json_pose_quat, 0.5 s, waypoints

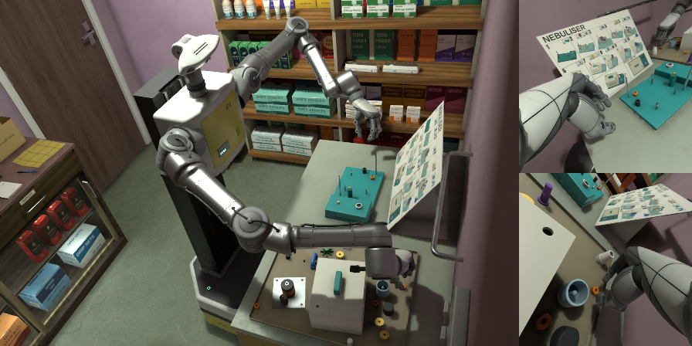R 814 -211 45, 25 0 -97, -1 100 0, 15, tips 15 29 134, 17 73 135, 7 47 80, -11 43 71. L 524 353 108, 2 -37 -93, -97 21 -11, 32, tips 15 -27 134, 25 -74 136, 7 -75 135, -11 -43 71. Base. Camera 961 -970 1168, -46 61 -65, 87 46 -18
{"right": {"position": [0.814, -0.211, 0.045], "rotation": [0.125, -0.005, 0.992, 0.001], "gripper": 0.015, "thumb": [0.015, 0.029, 0.134], "index": [0.017, 0.073, 0.135], "middle": [0.007, 0.047, 0.080], "ring": [-0.011, 0.043, 0.071]}, "left": {"position": [0.524, 0.353, 0.108], "rotation": [0.108, 0.608, -0.771, 0.156], "gripper": 0.032, "thumb": [0.015, -0.027, 0.134], "index": [0.025, -0.074, 0.136], "middle": [0.007, -0.075, 0.135], "ring": [-0.011, -0.043, 0.071]}, "base": [0.000, 0.000, 0.000]}

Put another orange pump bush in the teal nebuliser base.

{"right": {"position": [0.815, -0.210, 0.029], "rotation": [0.127, -0.001, 0.992, -0.001], "index": [0.016, 0.073, 0.135], "ring": [-0.011, 0.044, 0.071]}, "left": {"gripper": 0.031, "index": [0.026, -0.075, 0.135]}}
